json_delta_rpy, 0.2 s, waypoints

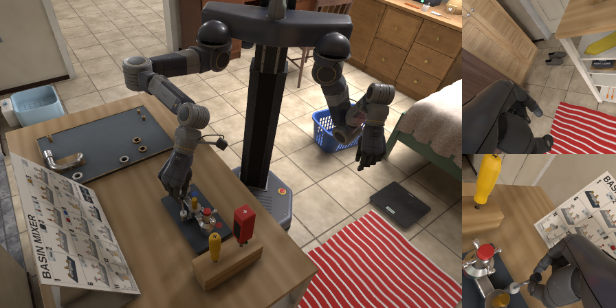R 613 -199 978, 3 1 -100, 96 -28 2, 3, tips 15 35 124, 16 60 125, 7 45 62, -10 43 56, -22 42 51. L 346 350 956, 0 0 -100, -100 0 0, 18, tips 15 -24 125, 15 -69 125, 6 -44 74, -10 -40 66, -22 -39 59. Base. Camera 1145 0 1693, -71 -8 -70, -16 99 4

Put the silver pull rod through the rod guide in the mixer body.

{"right": {"position": {"x": 0.1, "y": -0.8, "z": -2.6}, "grip": 0.00, "thumb": {"thumb_x": 1.1, "thumb_y": 13.3, "thumb_z": -4.2}, "index": {"index_x": 1.9, "index_y": -12.7, "index_z": -4.0}, "middle": {"middle_x": 0.0, "middle_y": 0.0, "middle_z": -0.1}, "ring": {"ring_x": -0.3, "ring_y": -0.6, "ring_z": 0.2}, "little": {"little_x": 0.4, "little_y": -0.1, "little_z": 0.6}}, "left": {"position": {"x": 0.1, "y": 0.0, "z": -0.1}, "thumb": {"thumb_x": -0.2, "thumb_y": -0.1, "thumb_z": 0.1}, "index": {"index_x": -0.1, "index_y": 0.7, "index_z": -0.4}, "middle": {"middle_x": -0.1, "middle_y": 0.6, "middle_z": -0.4}, "ring": {"ring_x": 0.0, "ring_y": 0.0, "ring_z": -0.1}, "little": {"little_x": 0.2, "little_y": 0.1, "little_z": 0.0}}, "base": {"forward": 0.1, "left": 0.2, "turn_left": 0.0}}
